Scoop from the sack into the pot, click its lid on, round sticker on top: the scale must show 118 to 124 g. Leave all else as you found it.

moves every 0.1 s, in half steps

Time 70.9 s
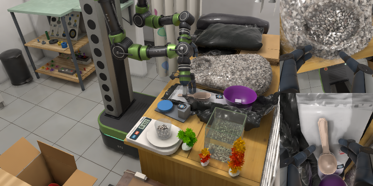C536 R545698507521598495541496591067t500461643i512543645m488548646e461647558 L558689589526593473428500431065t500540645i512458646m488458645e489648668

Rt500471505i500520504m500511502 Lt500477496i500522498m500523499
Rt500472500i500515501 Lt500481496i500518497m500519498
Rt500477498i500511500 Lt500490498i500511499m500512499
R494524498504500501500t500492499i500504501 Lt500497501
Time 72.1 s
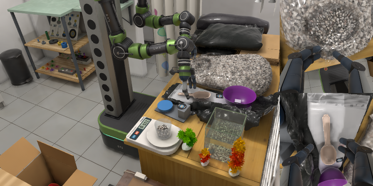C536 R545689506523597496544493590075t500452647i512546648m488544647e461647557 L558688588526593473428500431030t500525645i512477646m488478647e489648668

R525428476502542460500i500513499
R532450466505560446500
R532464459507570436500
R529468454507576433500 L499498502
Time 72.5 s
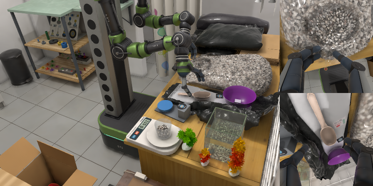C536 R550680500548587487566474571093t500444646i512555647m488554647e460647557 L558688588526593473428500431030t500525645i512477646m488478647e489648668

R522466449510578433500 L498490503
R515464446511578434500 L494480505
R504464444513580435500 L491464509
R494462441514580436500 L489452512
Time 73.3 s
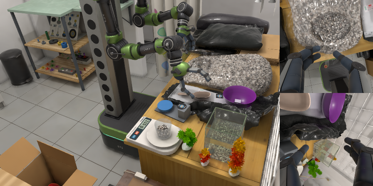C536 R550668480564548440558418496093t500444646i512555647m488555647e454648558 L556675591527592472428500431032t500527646i512476646m488478647e488648669

R449478451522582442500 L512432541483506485500
R443482456525582442500 L523432554478508479500
R437486461527584443500 L523442554478508479500
R434492469528584444500 L521458540483506483500t500505500i500493500m500492500
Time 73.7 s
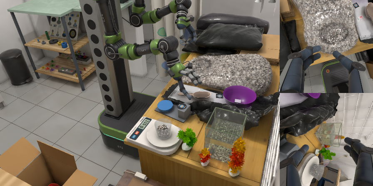C536 R540665472544540420519408465093t500444646i512555647m488555647e451649560 L560664599535585461425500434031t500526646i512477646m488478647e482647670

R430502474532584446500 L513476522t500514500i500485500m500484500
R430508481533582448500 L506490509496502495500
R431512489535582449500
R432516498537582450500
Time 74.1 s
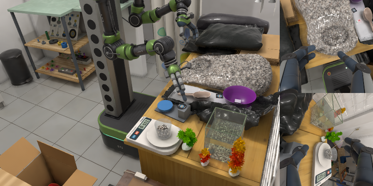C536 R528666469517547413471418450093t500444646i512555647m488555647e449649561 L561662600537583458424500435058t500539646i512463646m488463647e480647669

R435520507539582449500
R437522516541582451500
R442526525543580452500
R449526532544580453500
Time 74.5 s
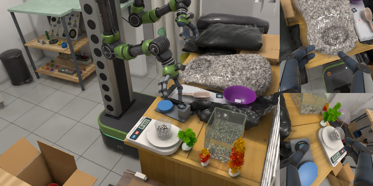C536 R518671472494565424429444457093t500444646i512555647m488555647e447649562 L561662600537583458424500435060t500539646i512463646m488462647e480647669

R459526539547580453500
R465524544548580451500
R475522551550578452500
R482520556551576453500
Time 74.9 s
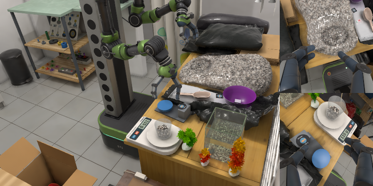C536 R512675479486586450404476485093t500444646i512555647m488555647e446649564 L561662600537583458424500435060t500539646i512463646m488462647e480647669

R490516557551572458500
R495512554548566461500
R498508543538552468500
R499504532527536477500
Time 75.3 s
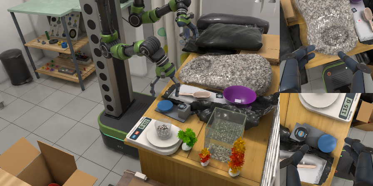C536 R512678488493597478401497516093t500444646i512555647m488555647e444649565 L561662600537583458424500435060t500539646i512463646m488462647e480647669

R499502519517520487500
hold
hold
hold
hold
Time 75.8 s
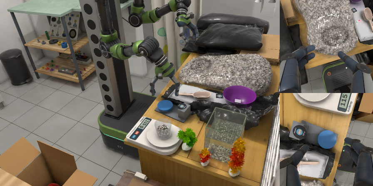C536 R512678490496599483403499522093t500444646i512555647m488555647e444649566 L561662600537583458424500435060t500539646i512463646m488462647e480647669

L503508502498504499500t500507500i500492500m500492500
L509520501497508498500
L520544503495516496500t500506500
L529564501494524495500
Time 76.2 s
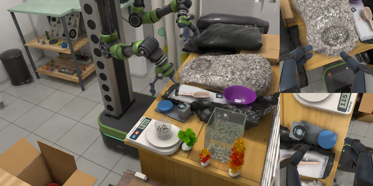C536 R512678490496599483403499522093t500444646i512555647m488555647e444649566 L562665600536582455422500438073t500546646i512456646m488455647e481647668

L535582503492530497500
L535588503492532497500
L527584500495526496500
L516576499497516498500
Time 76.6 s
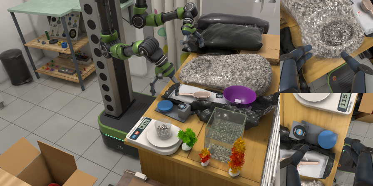C536 R512678490496599483403499522093t500444646i512555647m488555647e444649566 L568679600529579446412500452074t500546646i512455646m488455647e486648665

L506566499
L500556500
L498546503
L494538508
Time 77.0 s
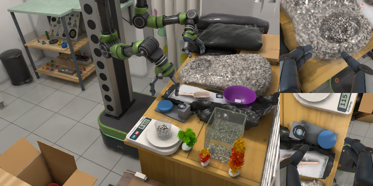C536 R512678490496599483402499522093t500444646i512555647m488555647e444649566 L569689600528579445411500455074t500547646i512455646m488455647e487648664

L495530511
L492526514
L492524514
L491524516
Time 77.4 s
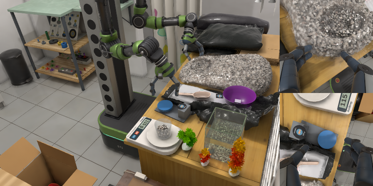C536 R512678490496599483402499522093t500444646i512555647m488555647e444649566 L568694602528579445411500455075t500547646i512455646m488455647e485648664

L489524515
L488522516
L481516519
L473508520i500502501
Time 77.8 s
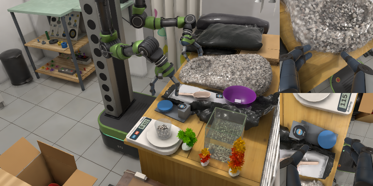C536 R512678490496598483402499522093t500444646i512555647m488555647e444649566 L566697605528579445411500454076t500547646i512452646m488455647e483647665

L463492523i500503501
R499498502 L461470523
L463444520i500501500
L469420512498500499500
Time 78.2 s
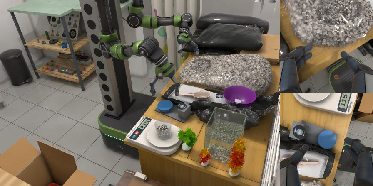C536 R512678490496598483403499522093t500444646i512555647m488555647e444649566 L560694608528579445411500454075t500547646i512455647m488455647e476646666

L476402502498496499500i500499500
L484392495495490496500i500499500
L491390489494484495500
L497394483491478496500
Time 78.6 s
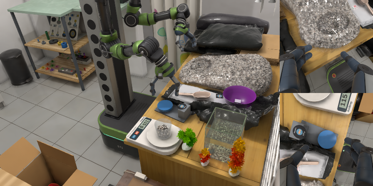C536 R512678490495598483403499522093t500444646i512555647m488555647e444649566 L557677608532577445413501450075t500547646i512455647m488455647e472645667

L500414483491480496500
L499438487492484497500
L500464493
hold
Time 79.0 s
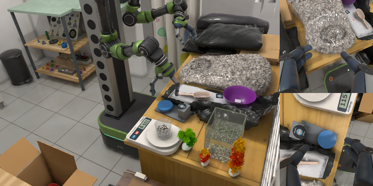C536 R512678490496598483402499522093t500444646i512555647m488555647e444649566 L558665605539575446419500442075t500547646i512455647m488455647e470644669

L500494500498498499500
hold
hold
hold
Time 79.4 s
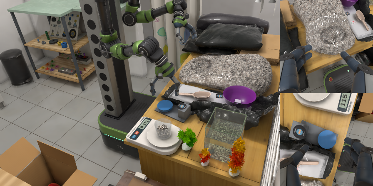C536 R512678490496599483402499522093t500444646i512555647m488555647e444649566 L558665605539574446419500441075t500547646i512455647m488455647e470644669

R497508500501502496500
R496518499503502490500
R494540498506500482500
R492558497508500476500
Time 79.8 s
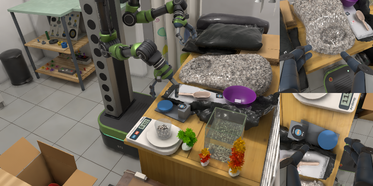C536 R511682490502599485403505523094t500444646i512555647m488555647e443649568 L558665605539574446419500441075t500547646i512455647m488455647e470644669

R492574497508500479500
R494580498
R497568500
R497550500500500497500
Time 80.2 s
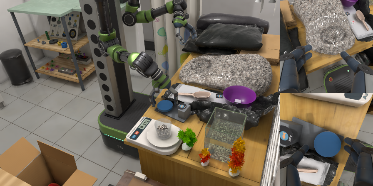C536 R511694489509599489403511523094t500444646i512555647m488555647e441648571 L558665605539574446419500441075t500547646i512455647m488455647e470644669

R499528502
hold
hold
hold
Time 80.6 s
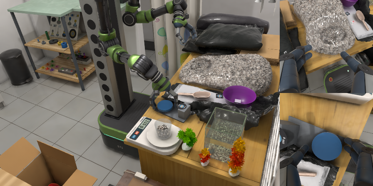C536 R511697489510599488403512523094t500444646i512555647m488555647e441648572 L558665605539574446419500441075t500547646i512455647m488455647e470644669

hold
hold
hold
hold
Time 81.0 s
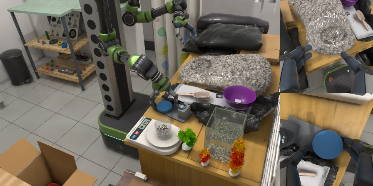C536 R511697489510599488403512523094t500444646i512555647m488555647e441648572 L558665605539574446419500441075t500547646i512455647m488455647e470644669

hold
hold
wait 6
R497500498500500507500t500504500i500495500m500496500
R495502496499500512500
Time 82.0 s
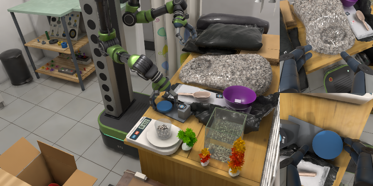C536 R511697489509599488403511523092t500445646i512554647m488554647e441648571 L558665605539574446419500441075t500547646i512455647m488455647e470644669

Rt500504500i500495500m500495500
Rt500504500i500495500m500495500
Rt500504500i500495500m500495500
Rt500504500i500495500m500495500
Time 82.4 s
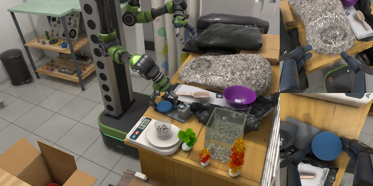C536 R510697489504599488403507523080t500450646i512547647m488548647e441648570 L558665605539574446419500441075t500547646i512455647m488455647e470644669

Rt500504500i500495498m500495499
Rt500504499i500495496m500495497
Rt500505497i500494493m500495494
Rt500501500i500499500m500499500
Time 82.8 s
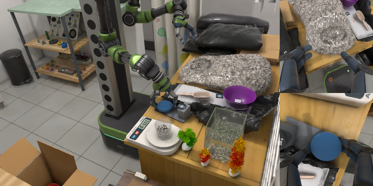C536 R510697489504599488403507523072t500453645i512541642m488542644e441648570 L558665605539574446419500441075t500547646i512455647m488455647e470644669

Rt500509501i500495502m500495502
R498496499t500517500i500490502m500489502
R498486499t500521497i500484499m500484499
R500472500t500519497m500483498
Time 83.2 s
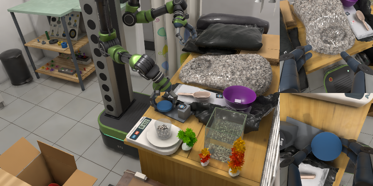C536 R510697489505599488403507523069t500456645i512542644m488543645e441649570 L558665605539574446419500441075t500547646i512455647m488455647e470644669

R499444502t500520497i500483496m500482496
R498420499499500502500
R497402483498498503500
R497400463495494504500
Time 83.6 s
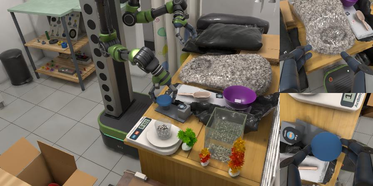C536 R510686488504599487403507523068t500456645i512541643m488542644e442649569 L558665605539574446419500441075t500547646i512455647m488455647e470644669

R494410431489490505500
R492426402485486507500
R490442381482484507500
R489456373480482507500
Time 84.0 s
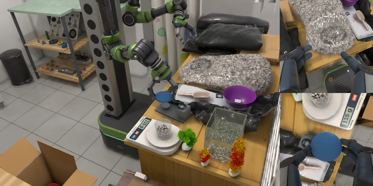C536 R509673474502598480401505515068t500456645i512541643m488542644e449649558 L558665605539574446419500441075t500547646i512455647m488455647e470644669

R488472367480482507500
R486484366480482507500
R486498373480482507500
R488508387481484506500
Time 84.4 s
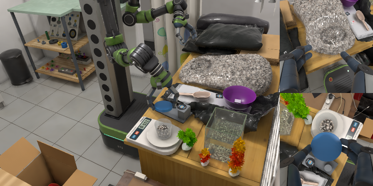C536 R507670452501595470400502505068t500456645i512541643m488542644e455646543 L558665605539574446419500441075t500547646i512455647m488455647e470644669

R491512414484488505500
R494512441488492503500
R495506469
R498502486
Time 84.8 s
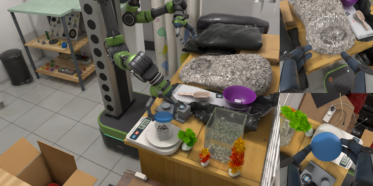C536 R506672439500593463400500499068t500456645i512541643m488542644e457644536 L558665605539574446419500441075t500547646i512455647m488455647e470644669

hold
hold
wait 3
R499498504
hold
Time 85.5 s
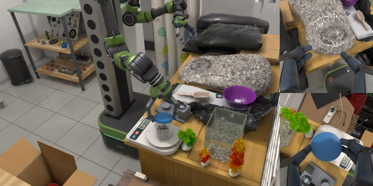C536 R506672439500593463400500499068t500456645i512541643m488542644e457644536 L558665605539574446419500441075t500547646i512455647m488455647e470644669

hold
hold
R496506502501498496500
R493514502502498494500
R493524502501498491500
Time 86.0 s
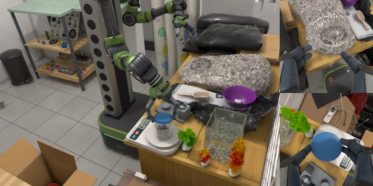C536 R506673439502593463400501498068t500456645i512541643m488542644e456644537 L558665605539574446419500441075t500547646i512455647m488455647e470644669

R494528501501498491500
R497524498
R498516493501500496500
R499508492504500498500
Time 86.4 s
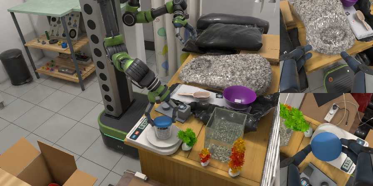C536 R505677439506593464400505497068t500456645i512541643m488542644e455645537 L558665605539574446419500441075t500547646i512455647m488455647e470644669

R499504492506500499500
R499502494512500501500
R500504497517500500500
R500504497522500501500
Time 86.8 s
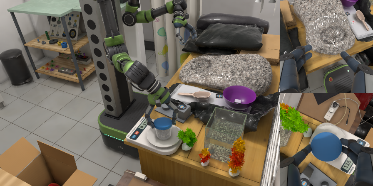C536 R505678437506595469400505497068t500456645i512541643m488542644e456643534 L558665605539574446419500441075t500547646i512455647m488455647e470644669

R500504497523500499500
R498504499522500501500
R498504499519500501500
R499510502513500499500i500485498m500484498
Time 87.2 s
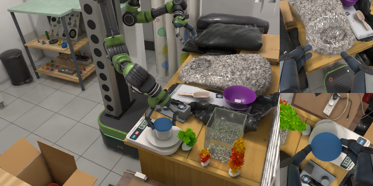C536 R505680437506598481400505498068t500456645i512541643m488542644e458641528 L558665605539574446419500441075t500547646i512455647m488455647e470644669

R499514502
R499516504
R499518504
hold
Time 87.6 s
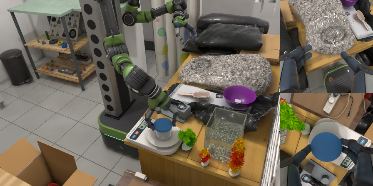C536 R505681437507598484400506498068t500456645i512541643m488542644e458640527 L558665605539574446419500441075t500547646i512455647m488455647e470644669

hold
hold
hold
R498506503
